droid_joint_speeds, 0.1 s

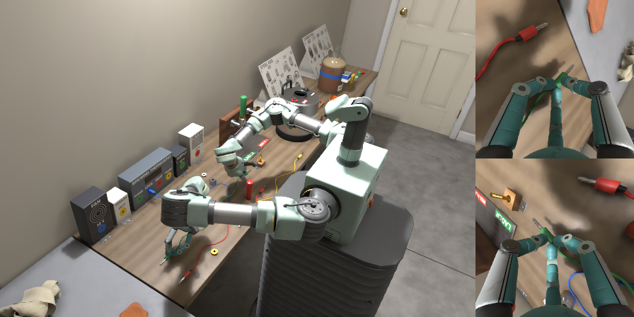R joints 91 15 -114 91 -139 123 126, 493 -179 40, -2 -56 -83, 3 83 -56, 9, tips 0 -21 147, 10 0 146, -5 -3 143. L joints 93 33 -121 103 -149 123 122, 472 326 41, -1 64 -77, -2 77 64, 9, tips 0 20 146, 9 -2 144, -9 -2 144. Torso joints 285. Base. Camera -147 964 1105, 40 -70 -59, -85 -53 5

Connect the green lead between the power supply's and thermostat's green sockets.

[0.50, 0.01, -0.01, 0.34, 0.10, 0.00, -0.46, 0.95, 0.000, 0.000, 0.000, 0.000, 0.000, 0.000, 0.000, 0.000, 0.000, 0.56, 0.02, -0.09, 0.45, -0.02, 0.02, -0.42, 1.00, 0.000, 0.000, 0.000, 0.000, 0.000, 0.000, 0.000, 0.000, 0.000, 0.000, 0.000, 0.000, 0.00]
